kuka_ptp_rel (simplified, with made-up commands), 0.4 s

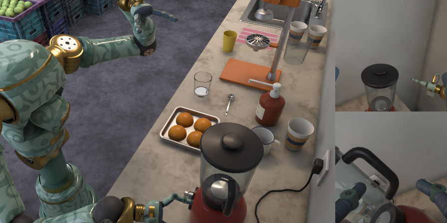R joints 32 25 -23 101 -154 31 -39, 545 -110 286, 92 39 -4, 27 -71 -65, 42, tips 0 -27 96, 0 26 97. L joints 66 54 -1 132 -103 77 -63, 340 170 560, 83 -55 -7, -55 -83 -3, 83, tips 0 50 96, 0 -49 97. Torso joints 540. Camera 633 -431 908, -29 67 -69, 91 41 1

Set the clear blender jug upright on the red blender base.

END
